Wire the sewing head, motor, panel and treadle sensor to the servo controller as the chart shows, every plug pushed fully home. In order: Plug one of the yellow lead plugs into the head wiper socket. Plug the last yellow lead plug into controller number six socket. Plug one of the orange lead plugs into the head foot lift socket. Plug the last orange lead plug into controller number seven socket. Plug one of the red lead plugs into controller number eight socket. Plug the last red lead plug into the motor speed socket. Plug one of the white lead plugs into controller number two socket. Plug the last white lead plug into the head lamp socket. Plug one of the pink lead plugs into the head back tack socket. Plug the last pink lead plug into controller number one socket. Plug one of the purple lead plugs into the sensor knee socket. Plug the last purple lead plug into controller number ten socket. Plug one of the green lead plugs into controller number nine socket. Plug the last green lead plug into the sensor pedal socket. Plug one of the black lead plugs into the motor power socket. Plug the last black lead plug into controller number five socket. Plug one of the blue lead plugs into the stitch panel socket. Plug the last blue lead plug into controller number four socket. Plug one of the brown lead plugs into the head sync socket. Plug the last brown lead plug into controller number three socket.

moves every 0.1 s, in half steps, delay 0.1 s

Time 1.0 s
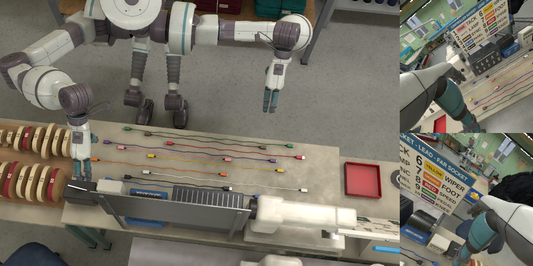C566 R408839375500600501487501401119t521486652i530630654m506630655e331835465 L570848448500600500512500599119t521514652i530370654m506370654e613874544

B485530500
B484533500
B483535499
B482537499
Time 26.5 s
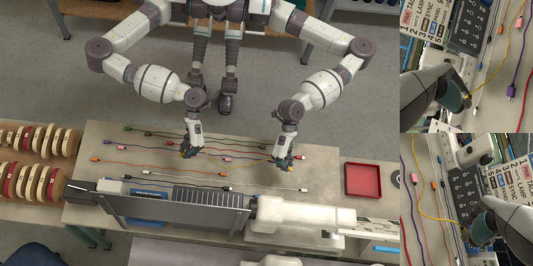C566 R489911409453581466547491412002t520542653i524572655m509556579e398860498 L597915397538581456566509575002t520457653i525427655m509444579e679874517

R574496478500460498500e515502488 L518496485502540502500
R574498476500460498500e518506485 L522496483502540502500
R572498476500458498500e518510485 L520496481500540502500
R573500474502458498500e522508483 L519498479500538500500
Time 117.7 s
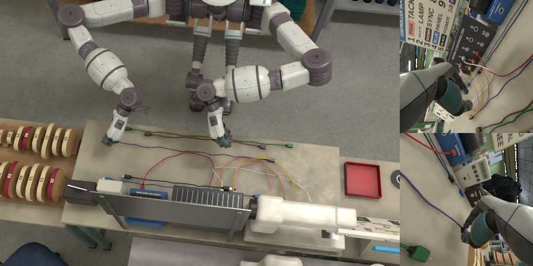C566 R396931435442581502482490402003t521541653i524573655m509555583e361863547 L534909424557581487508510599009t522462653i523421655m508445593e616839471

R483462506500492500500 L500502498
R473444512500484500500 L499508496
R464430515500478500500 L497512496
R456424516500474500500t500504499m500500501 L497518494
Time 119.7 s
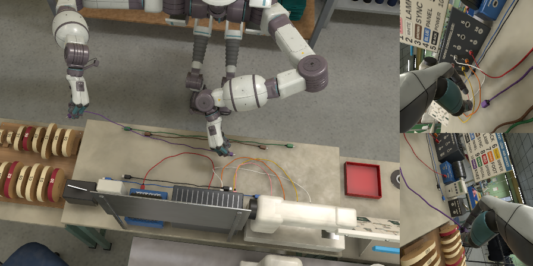C566 R369886444451582469542491410003t520541653i524573655m509555581e352869589 L533921419557581487508510599009t522462653i523421655m508445593e614846468

hold
L500504502
L503518506498502500500
L507536509498506500500
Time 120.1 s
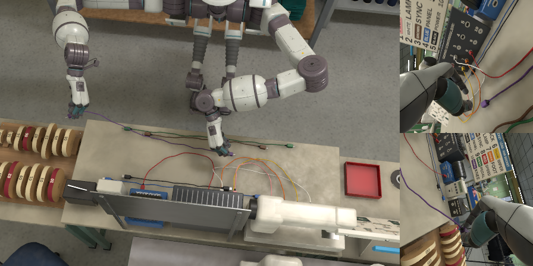C566 R369886444451582469542491410003t520541653i524573655m509555583e352869589 L533923420557581486509510599009t522462653i523421655m508445593e614846468

L510552511500510500500e518522500
L511560511500510500500e512524498
Re497506496 L507552507500508502500
L503540504
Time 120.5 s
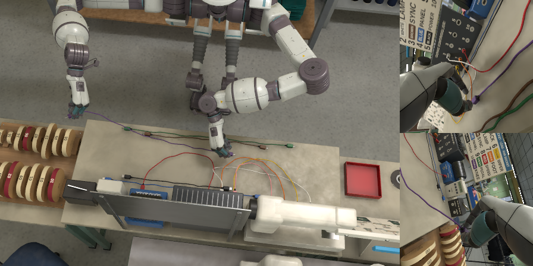C566 R369885444451582469542491410003t520541653i524573655m509555583e352870589 L535934422555581483515511598009t522462653i523421655m508445593e617851468

L498528500
L498518500
R500500500 L500510500
hold
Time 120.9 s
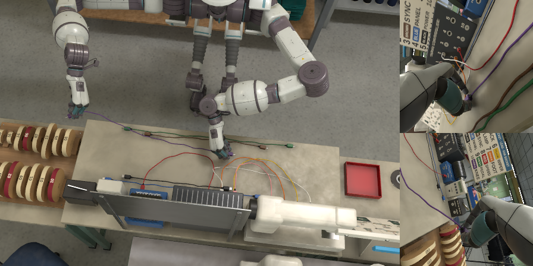C566 R369886444451582469542491410003t520541653i524573655m509555583e352870588 L535938422555582482515511598008t520461653i523421655m508445593e616854467

Lt501501501
hold
Lt502502501
Lt501500500i500502500
Lt501496500i500505500
hold
Lt501496500i500505500
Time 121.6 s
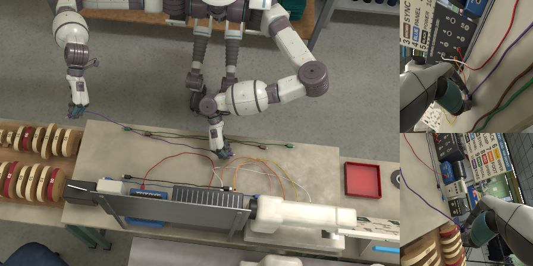C566 R369886444451582469542491410003t520541653i524573655m509555583e352870588 L535938422555582483515510598005t520460653i524424655m508445593e616854467

Lt502500500i500501500
Lt502496499i501504499m500500499
Lt502493498i501507497m500500496
Lt503490497i502509497
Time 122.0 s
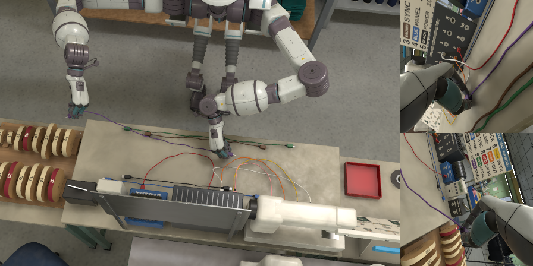C566 R369886444451582469542491410003t520541653i524573655m509555583e352870588 L535938422555582483515510598003t520459653i524426655m508445591e617854467

L500502500m500500496
L500494500t503491498i501508498m500500496
L498484500m500500496
L494466501t502493498i501507498m500500496e497476504
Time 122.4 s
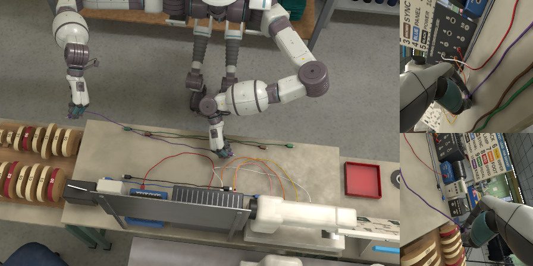C566 R369886444451582469542491410003t520541653i524573655m509555583e352870588 L535936422555582483515511598002t521458653i524427655m508445586e617854468

L490458503t501496499i500504499m500500496e493468505
L492468503t501497499i500503499e494482503
Le498498500
Lm500500501
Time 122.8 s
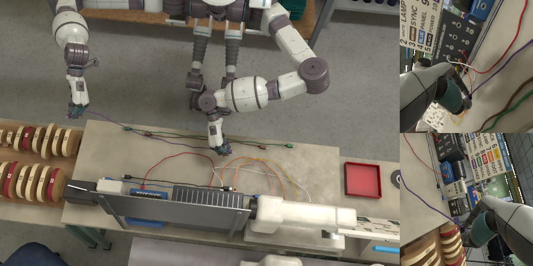C566 R369886444451582469542491410003t520541653i524573655m509555583e352870589 L533931422555582482515511598003t521459653i524426655m508445582e616850468

L502502498
hold
hold
hold
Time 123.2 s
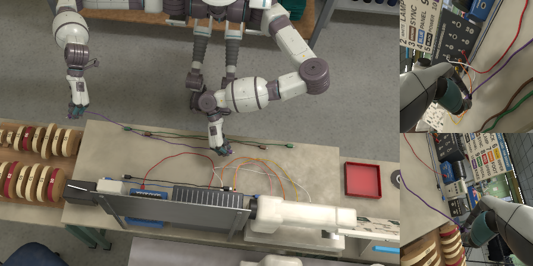C566 R369886444451582469542491410003t520541653i524573655m509555583e352870588 L534931422555582483515511598003t521459653i524426655m508445583e616850468

R502526500500498500500 L496490501500504500500
R502554498500494500500t500506499i500495499 L490478501500508498500t501494499i501506499
R501584496500490500500t501507498i501493498m500501499 L482464500500514500500i501506498m500500498
R503598496500486500500t501506498i501494498m500501498 L476456499500520500500m500500497e508470511
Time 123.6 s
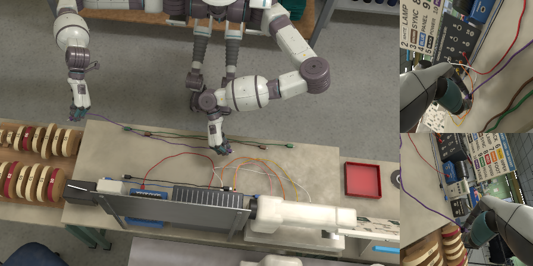C566 R369895443453582467545491411002t520541653i524573655m509555583e351872590 L532927422554581479521511597002t521458653i524426655m509445583e617848469

R505602491500482500500t501507498i501492498m500501497 L469452496500528500500t501493498i501507498
R506588485500478500500i501493498 L463456493500536500500t501492498m500499498
R506568481500474498500t501509498i501492498m500500498 L460466489500538500500t501490498i501509498
R505544479500474498500t502511498i502490497 L462474487500540500500t501489497i502510497m500499499e524488513
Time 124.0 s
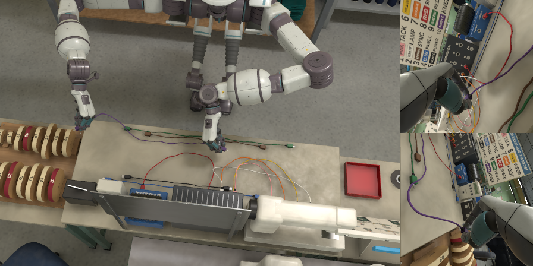C566 R371915440459582460560491421002t519541653i524573655m509556579e351875591 L523917420548581466546510588002t520458653i524426655m509444580e619843471

R505522477500474500500t502512497i502489496 L462480487500540502500t501488496i502512496e524492513
R507510477500474500500t502513496i502487495 L462484487500540502500t501487496i502514496m500500499e524498511
R505502477500474500500t502514496i502486495 L462492485502540502500t502485496i502515495e525506509
R505498475500474500500 L461494481502540502500e523508507
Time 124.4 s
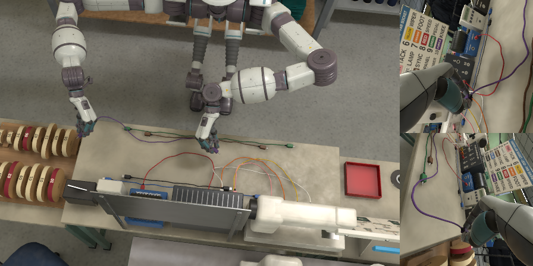C566 R372917436466582454572491431002t519542653i524572654m509556579e351874588 L515914417538581456566510574002t520458653i524427655m509444579e623842473

R504496471500474500500 L461496481500540502500e523508507
R504492469500474498500 L463494479500542502500t503485495
R502494469500474498500 L463496477500542500500
R504494467500476500500 L462496473500540502500
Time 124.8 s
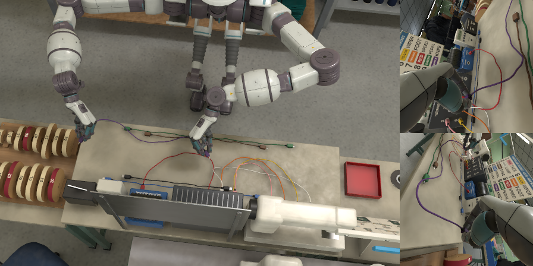C566 R373915429475582448584491446002t519542653i525572654m509556579e352874580 L507913413524581447585509552002t520457653i524427655m509444579e626843474

R503498465500476500500e506488453 L462498471500540502500e504502501
R503498459500474500500 L461498467500540502500
R500496456500474500500 L461498463502542502500
R500500452500476500500 L460502459502540502500
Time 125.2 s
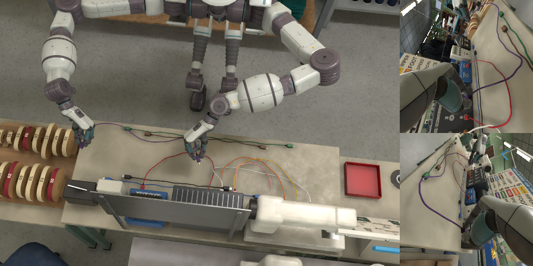C566 R374915421485582444592491462002t519542653i525572654m509556579e354872569 L498912406508581443596509526002t520457653i524427655m509444579e625842474

R501502443500476500500 L459504451502540500500
R500504437500476500500 L458506445502538500500
R499508430500480500500e530498407 L461506435500534502500e453500482
R496510426500484500500t504515496e534498405 L467510430501528504500e462534475
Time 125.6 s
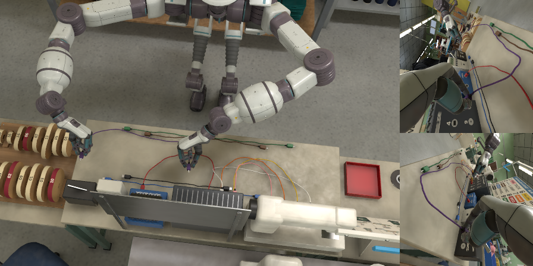C566 R375916408495582443597490478002t519542653i525572654m509556579e358872552 L489913395494582443600508500002t520457653i524427655m509444579e617840471

R497510434500490502500t503512496i501488496 L477512436500518502500
R497510450500494502500t503511497i501490497m500500499 L488512451500510502500
R499506474t503512496i502488496 L493504475
Rt503511497i502490497 L497500492
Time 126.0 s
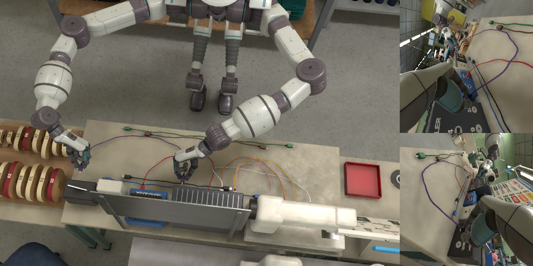C566 R374918397499582443598491484002t520542653i524573655m509556578e364873539 L485915385488582444599509492002t520457653i524427655m509444579e612850467

R498496502t502506499i501494499 Lt503488497i502512496
L500500502t502492498i501508497
Lt502494498i501506498
hold
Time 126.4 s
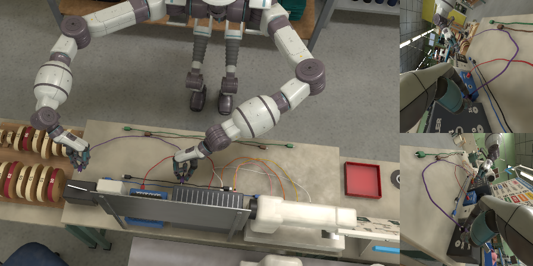C566 R374917398498582443598491484003t520541653i524573655m509556578e364873539 L485915385487582444599509492002t520458653i524427655m509444579e612850467

hold
hold
hold
hold
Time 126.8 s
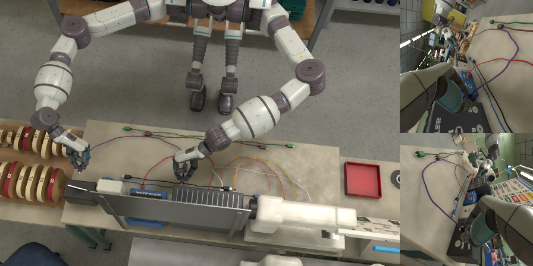C566 R374917398498582443598491484003t520541653i524573655m509556578e364873539 L485915385487582444599509492003t520458653i524427655m509444579e612850467

R495524493502500500500t502507498i501492497m500500501 L503524492500498500500t502492498i501507498
R490546487504500497500t502508498 L504548485502496502500i501508498e491516493
R488560483506500497500i501492497 L504562481503494504500t501490498i501509497
R487552481506500497500 L503550479t501491498
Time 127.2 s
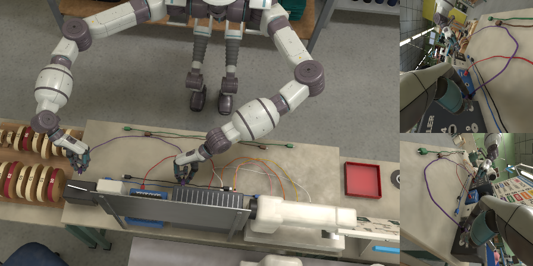C566 R372925396499583444598490484002t520541653i524573655m509556579e365876536 L485923382488582445599511494002t520458653i524427655m509444579e611853466

R492536483e516508472 L504534483500498502500
R496518484 L502518484i501508498
L501506490
hold
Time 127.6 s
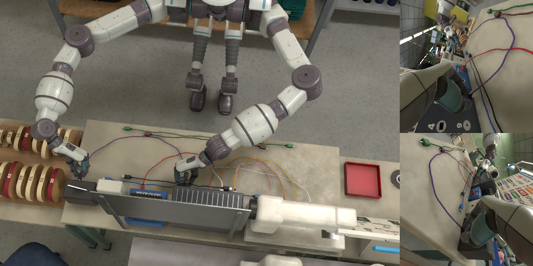C566 R371930393500584446598490483002t520541653i524573655m509556579e368878531 L486928379488582445599512495002t520458653i524427655m509444579e610857465

R498500500
hold
R500500500500502502500 L500500500
R504500497499504504500 L500500498500498500500
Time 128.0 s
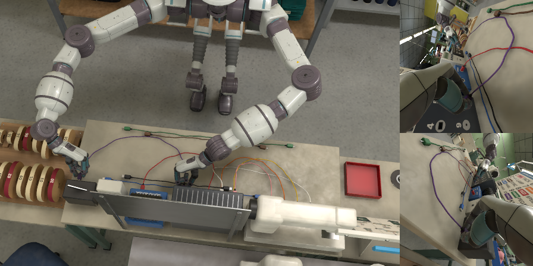C566 R371930393499584446598490483002t520541653i524573655m509556579e368878531 L485928379488582445599512495002t520458653i524427655m509444579e610857465

R503500494497504506500 L499500496
R499500492497504504500t501509498 L499498494500498500500
R497500490498502502500 L499502490
R498502488 L498502488
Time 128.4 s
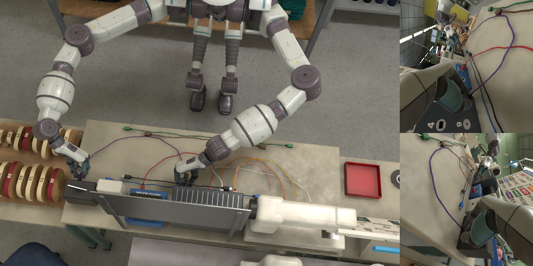C566 R371930391495583444598493481002t520541653i524573655m509556579e368877531 L485928378488582445599512496002t521458653i524427655m509444579e609857464

R498502488 L498504488
R499502490 L499502490
R499502494t501511497i502490497 Lt501490497i501510497
Rt501513496i502488496 Lt501488497i502512496
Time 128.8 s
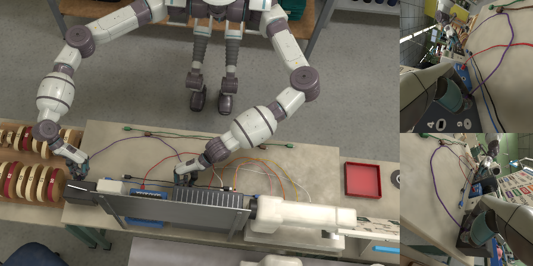C566 R371930390495583444598493481002t520541653i524573655m509556579e369878530 L485928377488582444599512496002t521458653i524427655m509444579e608859464

Rt501515495i502486495 Lt501486496i502514495
Rt501516495i502484495 Lt502484495i503515494
Rt502520493i503480493 Lt502480493i503519493
R502502498t502523491i504478491 L502504500t503476491i504522491
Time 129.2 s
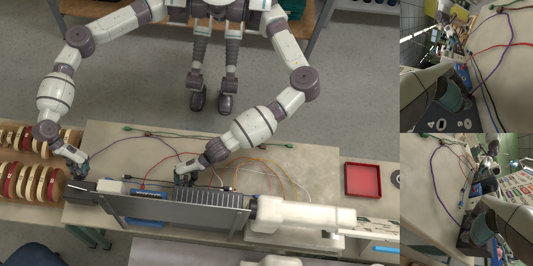C566 R371930390495583444598493481001t520542653i524572655m509556579e369878530 L485928377488582444599512496002t521458653i524427654m509444579e609859464

Ri504478491 L500506498
R500504486 L498506488i504523491
R499504476500498500500t503523492i503478491 L499504476t502480493i503521492
R500508472 L498508472500502500500t503477492i504523491
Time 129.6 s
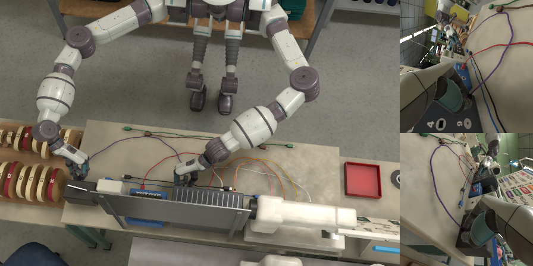C566 R371930389495583444598493481001t520542652i525572654m509556579e370878528 L485928376488582444599512496001t521457653i524427654m509444579e608860463

R499512474500498500500 L500512472t502477492
R497512476 L499512476
Lt502477492
L500510486500500500500
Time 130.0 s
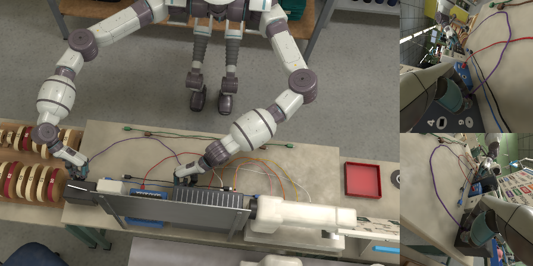C566 R371930387496583445598493482001t521542653i524572654m509556579e372879525 L485928374488582444599512495001t522457653i526428654m509444579e607863463

hold
hold
R499506492t502517495i503484494 L499506494t501483495i501516494e498490500
R500502500t501505499i501495499 L500500500t500495499i500505499e500480502
